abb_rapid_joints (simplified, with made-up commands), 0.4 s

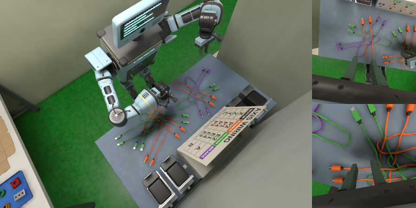R joints 103 25 -89 116 73 -88 61, 414 -41 102, 13 7 -99, 51 -86 1, 31. L joints 147 55 -88 113 114 -105 60, 408 259 389, 14 -1 -99, -4 -100 0, 31. Torso joints 441. Base. Camera 807 -381 1198, -37 23 -90, 64 76 -7
T_ROB_R: MoveAbsJ [102.9,24.6,-88.6,116.1,73.4,-87.6,60.7], v10, fine, tool0;
T_ROB_R: g_MoveTo 31.2;
T_ROB_L: MoveAbsJ [146.9,54.8,-87.5,113.2,114.0,-105.0,59.7], v10, fine, tool0;
T_ROB_L: g_MoveTo 30.8;
Set_torso [441.5];
Set_base [0.0,0.0,0.0];

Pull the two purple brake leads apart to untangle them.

T_ROB_R: MoveAbsJ [102.9,13.5,-90.0,100.8,72.7,-79.9,38.3], v300, fine, tool0;
T_ROB_L: MoveAbsJ [139.7,70.7,-92.2,127.5,98.2,-92.4,51.7], v300, fine, tool0;
Set_base [0.0,-0.1,0.0];
